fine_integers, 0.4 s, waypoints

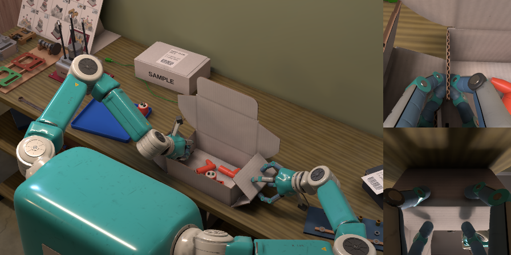R 473 -191 76, 4 85 -52, -69 40 60, 60, tips 0 -37 123, 37 0 123, 0 37 123, -36 0 123. L 503 105 45, 77 -3 -63, 44 -71 56, 1, tips 0 8 122, 6 0 123, 0 -7 122, -8 0 122. Base. Camera -624 -695 1296, 63 43 -64, 56 -83 -1
47250,-19138,7594,-8794,22720,12542,6040,0,-3671,12293,3710,0,12268,0,3709,12261,-3633,0,12294,50326,10514,4509,23722,9677,11071,76,0,753,12151,626,0,12343,0,-663,12249,-807,0,12191,0,0,0

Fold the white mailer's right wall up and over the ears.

47515,-16202,8970,-9186,23859,11244,6017,0,-3630,12281,3748,0,12261,0,3777,12261,-3642,0,12288,50486,10791,3393,23532,9589,11372,0,0,-1871,9919,-3405,0,8038,0,3140,8254,2875,0,8414,0,0,-6
